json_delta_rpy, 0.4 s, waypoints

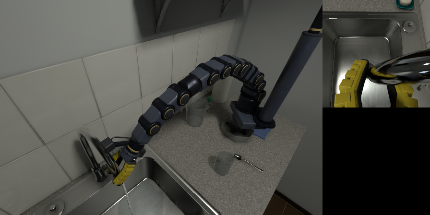R 544 417 259, 54 42 -73, 62 -78 0, 21. Camera 403 641 683, 4 -78 -63, -100 -5 0

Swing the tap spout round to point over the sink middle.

{"arm": {"position": {"x": 10.7, "y": 15.9, "z": 0.7}, "rotation": {"roll": 0.5, "pitch": -0.3, "yaw": 1.7}, "grip": 0.19}}
